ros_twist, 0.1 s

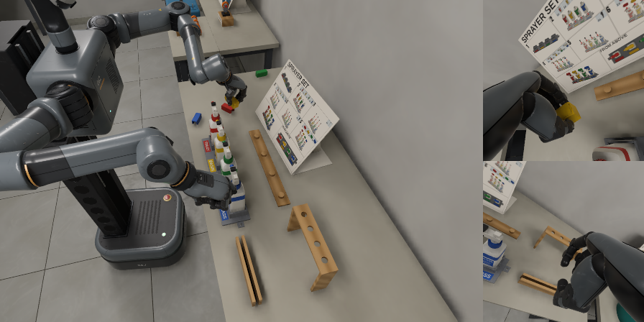R 472 -469 1085, -1 0 -100, 100 -1 -1, 11, tips 17 27 107, 26 65 109, 6 44 74, -13 40 67. L 553 79 970, -18 12 -98, -83 -56 8, 20, tips 16 -29 123, 25 -65 124, 6 -65 124, -13 -42 56. Base. Camera 505 -873 1720, 5 64 -76, 100 -8 0

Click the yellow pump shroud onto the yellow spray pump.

right_twist: {linear: {x: 0.000, y: 0.000, z: 0.000}, angular: {x: 0.00, y: 0.00, z: 0.00}}
right_gripper: {position: 0.011}
right_thumb: {thumb_x: 0.000, thumb_y: 0.000, thumb_z: 0.000}
right_index: {index_x: 0.000, index_y: 0.000, index_z: 0.000}
right_middle: {middle_x: 0.000, middle_y: 0.000, middle_z: 0.000}
right_ring: {ring_x: 0.000, ring_y: 0.000, ring_z: 0.000}
left_twist: {linear: {x: -0.035, y: -0.226, z: 0.082}, angular: {x: -0.02, y: 0.13, z: -0.42}}
left_gripper: {position: 0.005}
left_thumb: {thumb_x: 0.000, thumb_y: 0.000, thumb_z: 0.000}
left_index: {index_x: 0.000, index_y: 0.000, index_z: 0.000}
left_middle: {middle_x: 0.000, middle_y: 0.000, middle_z: 0.000}
left_ring: {ring_x: 0.000, ring_y: 0.000, ring_z: 0.000}
cmd_vel: {linear: {x: 0.000, y: 0.000}, angular: {z: 0.00}}
